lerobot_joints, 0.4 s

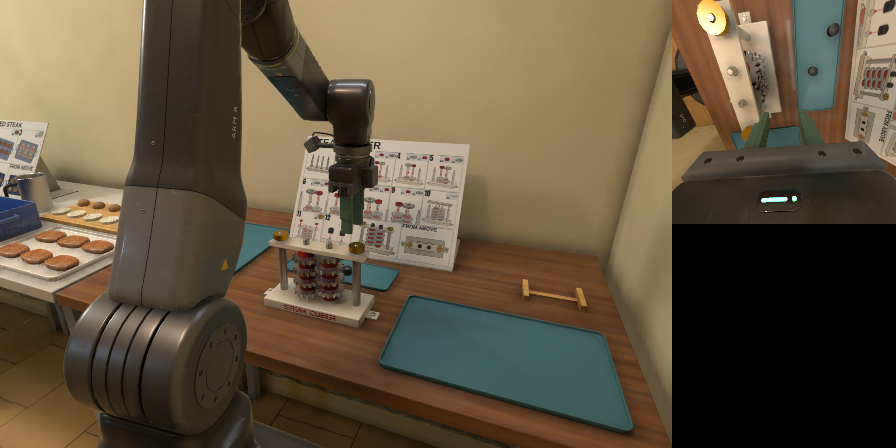R joints -7 29 89 0 63 99, 519 -9 159, -1 0 -100, 100 -3 -1, 40. Torso joints 414. Base. Camera -153 -271 443, 85 37 -37, 40 -92 -1
{"j1.pos": -7.0, "j2.pos": 28.5, "j3.pos": 89.4, "j4.pos": -0.1, "j5.pos": 62.6, "j6.pos": 99.0, "grip.pos": 37, "t1.pos": 414.3, "forward.pos": 0.0, "left.pos": 0.0, "turn_left.pos": 0.0}

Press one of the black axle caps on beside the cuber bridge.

{"j1.pos": -9.3, "j2.pos": 39.9, "j3.pos": 84.8, "j4.pos": 0.2, "j5.pos": 55.5, "j6.pos": 100.6, "grip.pos": 32, "t1.pos": 414.3, "forward.pos": 0.0, "left.pos": 0.0, "turn_left.pos": 0.0}
